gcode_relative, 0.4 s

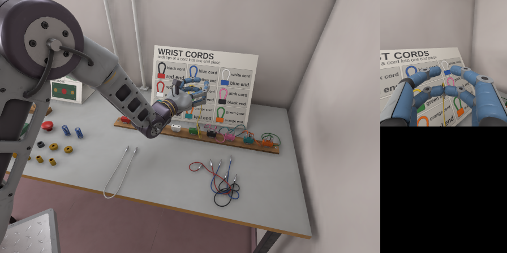R 981 309 203, 94 33 7, 33 -94 -1, 16, tips 18 -11 141, 18 21 144, -18 9 131, -18 -8 131. Camera 601 -259 622, 38 63 -67, 87 -49 3

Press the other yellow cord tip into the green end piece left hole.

G91 G1 X-29.8 Y-16.5 Z-73.9 A-2.2 B3.3 C-0.5 S16.1
